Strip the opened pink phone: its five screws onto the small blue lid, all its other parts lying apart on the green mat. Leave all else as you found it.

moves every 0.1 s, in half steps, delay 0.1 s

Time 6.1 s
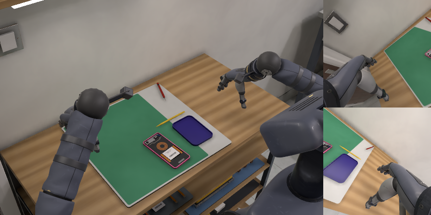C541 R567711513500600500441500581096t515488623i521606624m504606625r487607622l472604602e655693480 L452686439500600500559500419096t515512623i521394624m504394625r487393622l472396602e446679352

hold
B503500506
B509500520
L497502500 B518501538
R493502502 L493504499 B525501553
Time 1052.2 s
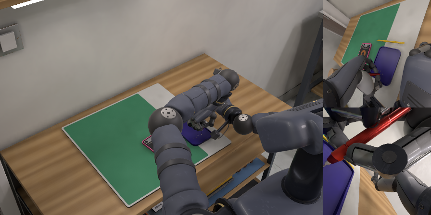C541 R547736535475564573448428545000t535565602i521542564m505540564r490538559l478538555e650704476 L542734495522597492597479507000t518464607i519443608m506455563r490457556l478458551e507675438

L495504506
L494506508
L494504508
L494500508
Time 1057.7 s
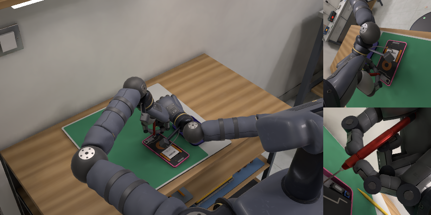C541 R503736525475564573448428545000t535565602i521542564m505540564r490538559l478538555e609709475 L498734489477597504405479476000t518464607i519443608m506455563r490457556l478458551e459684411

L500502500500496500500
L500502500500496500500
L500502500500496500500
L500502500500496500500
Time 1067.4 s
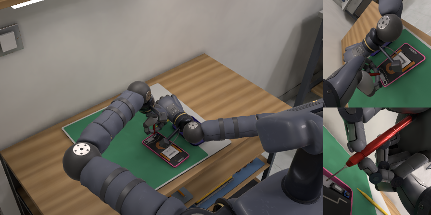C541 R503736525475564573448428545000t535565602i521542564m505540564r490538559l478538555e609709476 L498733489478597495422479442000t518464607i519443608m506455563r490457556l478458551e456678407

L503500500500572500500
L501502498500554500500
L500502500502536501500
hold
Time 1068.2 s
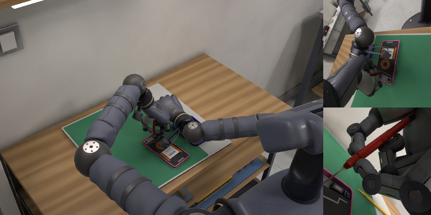C541 R503736525475564573448428545000t535565602i521542564m505540564r490538559l478538555e609709476 L499734489479597509402479496000t518464607i519443608m506455563r490457556l478458551e461681413

L498502499500486500500
L500500500500486500500
L501500498500488500500
L500502500500488500500e495490496
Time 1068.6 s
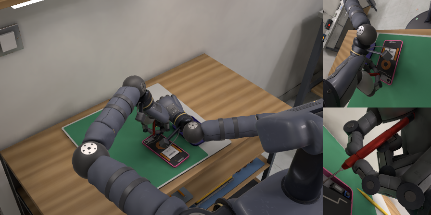C541 R503736525475564573448428545000t535565602i521542564m505540564r490538559l478538555e609709476 L499734489478597507403479487000t518464607i519443608m506455563r490457556l478458551e460681412

L500502500500490500500
L500502500500494500500
hold
hold
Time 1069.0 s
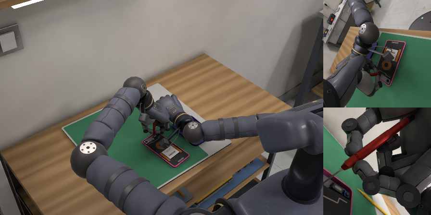C541 R503736525475564573448428545000t535565602i521542564m505540564r490538559l478538555e609709476 L499734489478597506404479480000t518464607i519443608m506455563r490457556l478458551e459680411

hold
L500502500500496500500
L500504500500490500500
L498504499500484500500
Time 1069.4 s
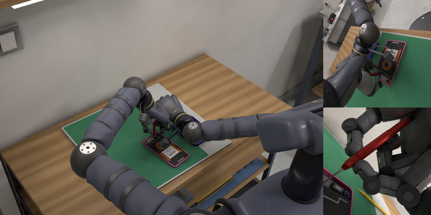C541 R503736525475564573448428545000t535565602i521542564m505540564r490538559l478538555e609709476 L499734489478597505405480478000t518464607i519443608m506455563r490457556l478458551e459680411

L497504500500480500500t500491495i501505498
L499504502500476500500
L499504502500470500500
L497504500500468500500
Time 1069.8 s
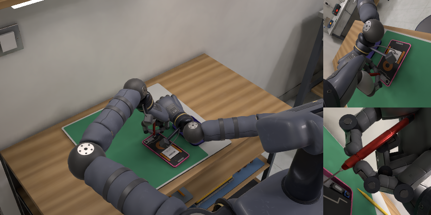C541 R503736525475564573448428545000t535565602i521542564m505540564r490538559l478538555e609709476 L498734489477597502410480462000t518464607i519443608m506455563r490457556l478458551e457679409

L497504500500470500500
L498504499499470502500
L497504500500468500500
L497504500500468500500
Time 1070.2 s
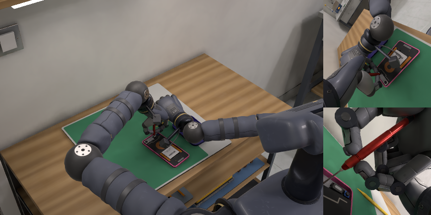C541 R503736525475564573448428545000t535565602i521542564m505540564r490538559l478538555e609709476 L498734489477597497419479445000t518464607i519443608m506455563r490457556l478458551e456678407

L498504499500468500500e497484495
L498504499500468500500
L498504499500470500500
L497504500500470500500
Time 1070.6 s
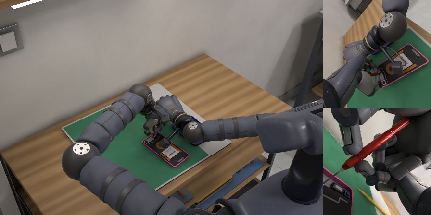C541 R503736525475564573448428545000t535565602i521542564m505540564r490538559l478538555e609709476 L498734489479597492435480427000t518464607i519443608m506455563r490457556l478458551e455675406

L500504500499468502500
L500504500499468502500
L498504499500468500500
L498504499500468500500
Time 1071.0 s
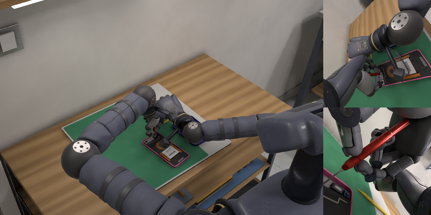C541 R503736525475564573448428545000t535565602i521542564m505540564r490538559l478538555e609709476 L498734488481597487453479414000t518464607i519443608m506455563r490457556l478458551e455674406

L498504499500470500500
L500504500500470500500e506488508
L500504500499468502500
L498504499499468502500
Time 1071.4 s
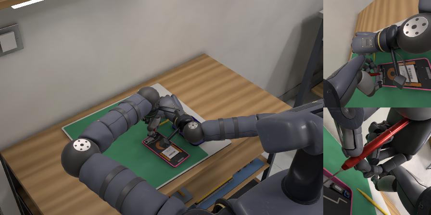C541 R503736525475564573448428545000t535565602i521542564m505540564r490538559l478538555e609709476 L498734488486597483474480405000t518464607i519443608m506455563r490457556l478458551e456672406

L498504499500470500500
L498504499500476500500
L500504500500484500500
L500504500499492502500
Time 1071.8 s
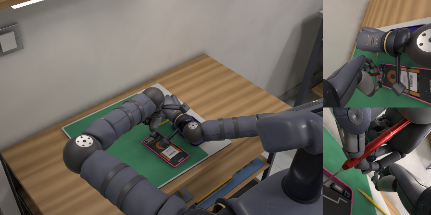C541 R503736525475564573448428545000t535565602i521542564m505540564r490538559l478538555e609709476 L498734488489597480495480402000t518464607i519443608m506455563r490457556l478458551e457670407

hold
hold
hold
L500504500500494500500
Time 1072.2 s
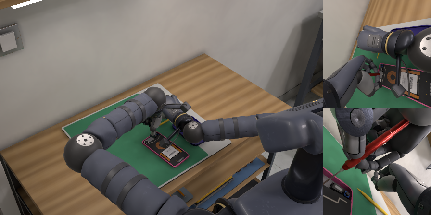C541 R503736525475564573448428545000t535565602i521542564m505540564r490538559l478538555e609709476 L498734488490597480499479402000t518464607i519443608m506455563r490457556l478458551e457670408

L500504500500490500500
L500504500500484500500
L498504499500480500500
L498504499499474502500
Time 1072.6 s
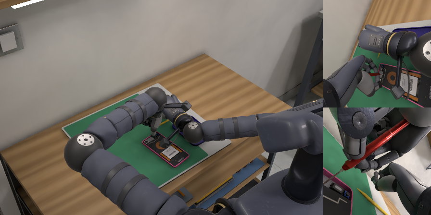C541 R503736524475564573448428545000t535565602i521542564m505540564r490538559l478538555e609709476 L498734488492597479506480402000t518464607i519443608m506455563r490457556l478458551e458670408

L500504500499470502500e511492512
L500504500500468500500
L498504499500468500500
L500504497500468500500
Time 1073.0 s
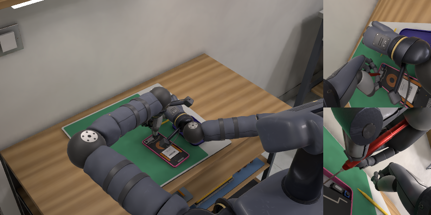C541 R503736525475564573448428545000t535565602i521542564m505540564r490538559l478538555e609709476 L498734487496597478526480406000t518464607i519443608m506455563r490457556l478458551e459669410

L501504498497468500500
L500504500497468500500
L500504500500468500500e514494514
L500504497500468500500
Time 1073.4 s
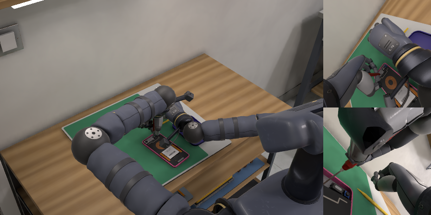C541 R503736525475564573448428545000t535565602i521542564m505540564r490538559l478538555e609709476 L498734487502597477548479415000t517464607i519443608m506455563r490457556l478458551e461669412

L501504498500468500500
L501504498499468502500
L501504498499468502500
L501504498500468500500
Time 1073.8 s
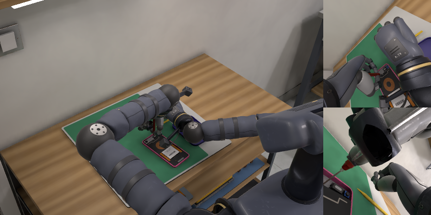C541 R503736525475564573448428545000t535565602i521542564m505540564r490538559l478538555e609709476 L498734487507597479567480428000t517464607i519443608m506455563r490457556l478458551e464668415

L501504498498468499500
L500504500498468499500
L501504498499470502500t502491495i500505498e515496513
L501504498499468502500
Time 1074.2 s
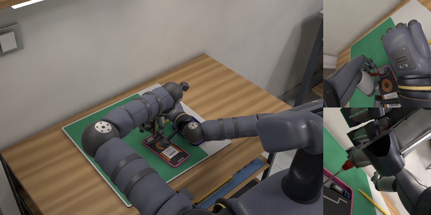C541 R503736525475564573448428545000t535565602i521542564m505540564r490538559l478538555e609709476 L499734487512597481582479446000t517464607i519443608m506455563r490457556l478458551e467668417

L501504498498468499500
L501504498498468499500
L501504498500468500500
L501504498499468502500
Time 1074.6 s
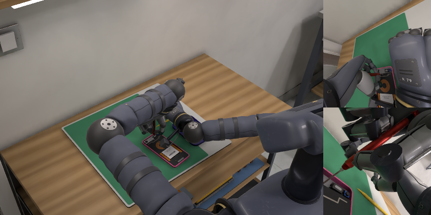C541 R503736525475564573448428545000t535565602i521542564m505540564r490538559l478538555e609709476 L499734487517597484592479467000t518464607i519443608m506455563r490457556l478458551e469668420

L501504498499468502500
L500504500500468500500
L501504498498468499500
L501504498498468499500e514504511
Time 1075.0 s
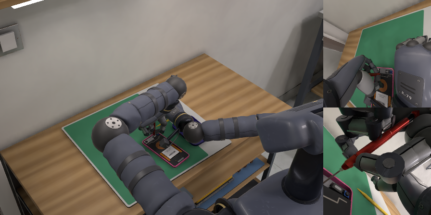C541 R503736525475564573448428545000t535565602i521542564m505540564r490538559l478538555e609709476 L499734487519597489597480490000t518464607i519443608m506455563r490457556l478458551e472669422

L500504500500468500500
L501504498500468500500
L501504498498470499500
L500504500497476500500
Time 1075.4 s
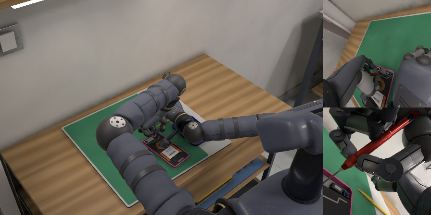C541 R503736525475564573448428545000t535565602i521542564m505540564r490538559l478538555e609709476 L500734487522597494597479513000t518464607i518443608m506455563r490457556l478458551e474670424

L500504500499484502500
L500504500500490500500
hold
hold
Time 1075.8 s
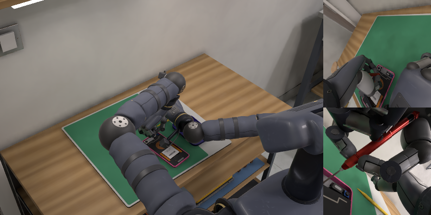C541 R503736525475564573448428545000t535565602i521542564m505540564r490538559l478538555e609709476 L500734487522597496594479526000t518464607i518443608m506455563r490457556l478458551e476671425

hold
L500500500
L500498500500504500500
L500496500500516500500
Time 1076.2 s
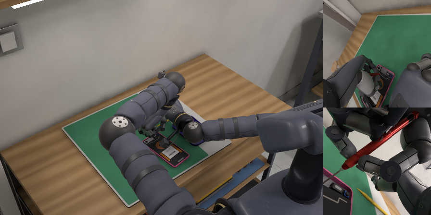C541 R503736525475564573448428545000t535565602i521542564m505540564r490538559l478538555e609709476 L500734487523597496594479526000t518464607i518443608m506455563r490457556l478458551e476671425

L498494499500530500500
L497494500499552502500e486484489
L499494502500570500500
L499496502500584500500
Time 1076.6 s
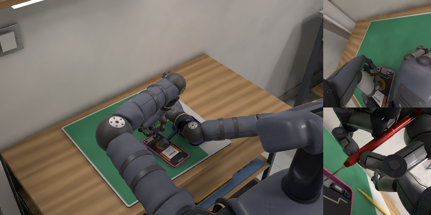C541 R503736525475564573448428545000t535565602i521542564m505540564r490538559l478538555e609709476 L499733487521597491598479504000t518464607i518443608m506455563r490457556l478458551e474669423

L496498502500594500500e463488467
L497500503500598500500
L500500503500598500500
L502500501500598500500e461500460
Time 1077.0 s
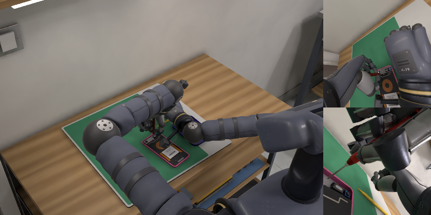C541 R503736525475564573448428545000t535565602i521542564m505540564r490538559l478538555e609709476 L498733487510597479578479441000t518464607i518443608m506455563r490457556l478458551e466667417

L500500503500598500500
L500498503500598500500
L502500501500598500500
L502500501501598498500e479516478
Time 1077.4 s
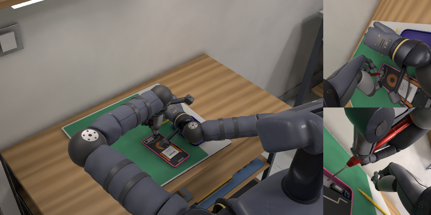C541 R503736525475564573448428545000t535565602i521542564m505540564r490538559l478538555e609709476 L498733488493597477518479404000t518464607i518443608m506455563r490457556l478458551e459669409

L500500503500598500500
L502500501500598500500
L503502500500598500500
L503500500500600500500
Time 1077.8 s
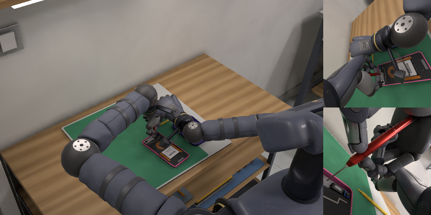C541 R503736525475564573448428545000t535565602i521542564m505540564r490538559l478538555e609709476 L498733488479597489441479422000t518464607i518443608m506455563r490457556l478458551e456675406

L504500501500598500500t500492495e516526521
L504502501500588500500
L503502500500574500500
L501502498500554500500
